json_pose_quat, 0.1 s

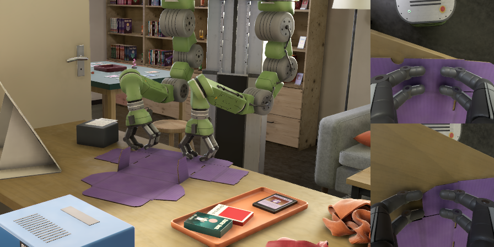R 394 -186 763, 2 23 -97, 7 97 23, 26, tips 18 -23 131, 18 20 131, -18 20 131, -18 -22 131. L 413 33 760, 1 0 -100, 8 100 0, 23, tips 18 20 131, 18 -19 131, -18 -20 131, -18 20 131. Base. Camera 1927 593 1283, -90 -36 -24, -38 92 2
{"right": {"position": [0.394, -0.186, 0.763], "rotation": [0.005, 0.038, 0.992, 0.117], "gripper": 0.026, "thumb": [0.018, -0.023, 0.131], "index": [0.018, 0.020, 0.131], "middle": [-0.018, 0.020, 0.131], "ring": [-0.018, -0.022, 0.131]}, "left": {"position": [0.413, 0.033, 0.760], "rotation": [0.004, 0.039, 0.999, 0.001], "gripper": 0.023, "thumb": [0.018, 0.020, 0.131], "index": [0.018, -0.019, 0.131], "middle": [-0.018, -0.020, 0.131], "ring": [-0.018, 0.020, 0.131]}, "base": [0.000, 0.000, 0.000]}

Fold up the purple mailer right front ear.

{"right": {"position": [0.394, -0.180, 0.771], "rotation": [0.003, 0.037, 0.992, 0.122], "gripper": 0.013, "thumb": [0.018, -0.019, 0.131], "ring": [-0.018, -0.020, 0.130]}, "left": {"position": [0.411, 0.033, 0.752], "rotation": [-0.001, 0.040, 0.999, 0.001], "gripper": 0.031, "thumb": [0.018, 0.023, 0.133], "index": [0.018, -0.024, 0.133], "middle": [-0.018, -0.024, 0.132], "ring": [-0.018, 0.020, 0.132]}, "base": [0.000, 0.000, 0.001]}
